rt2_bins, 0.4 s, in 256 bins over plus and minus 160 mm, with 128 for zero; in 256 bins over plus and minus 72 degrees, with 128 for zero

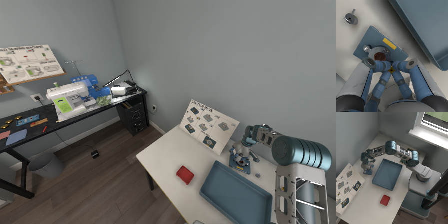R 642 144 820, 0 0 -100, -13 99 0, 12, tips 0 -16 156, 15 0 158, 0 15 157, -16 0 158. Base. Camera 4 221 1565, 58 53 -62, 67 -74 0

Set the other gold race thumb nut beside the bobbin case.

0 128 128 128 128 128 220 255 128 128 128 128 128 128 128 128 128 128 128 128 128 128 128
